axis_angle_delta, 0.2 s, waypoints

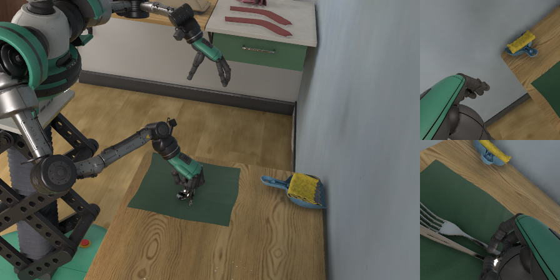R 499 -25 16, 0 1 -100, 100 -4 0, 1, tips 17 34 106, 19 54 108, 7 44 64, -10 42 58, -22 41 52. L 484 239 265, 0 0 -100, -100 0 0, 96, tips 15 12 123, 21 -106 124, 4 -106 125, -13 -107 122, -28 -104 102. Base. Camera 720 -1287 993, -11 84 -53, 98 19 9

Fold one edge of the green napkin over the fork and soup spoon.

right position: 0.0 0.0 0.0; gripper: 1.2; thumb: -0.1 -0.9 0.1; index: -0.2 1.2 0.0; middle: 0.0 -0.1 0.6; ring: 0.0 -0.3 0.3; little: 0.0 0.0 0.2
left position: 0.0 0.0 0.0
base: 0.0 0.0 0.0
